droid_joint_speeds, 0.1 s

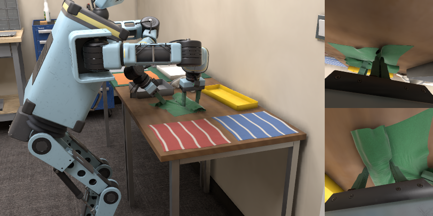R joints 120 17 -108 87 -84 65 -26, 522 -29 798, -2 14 -99, -100 -7 1, 59. L joints 125 2 -122 128 -137 89 -44, 396 12 809, 64 0 -76, 0 100 0, 2. Torso joints 373. Base. Camera -106 -1612 1381, 28 90 -34, 95 -30 -1

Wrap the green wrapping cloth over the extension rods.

[0.00, 0.00, 0.00, 0.00, 0.00, 0.00, 0.00, 0.55, 0.06, 0.05, 0.05, 0.03, 0.05, -0.02, -0.05, 1.00, 0.000, 0.000, 0.000, 0.00]
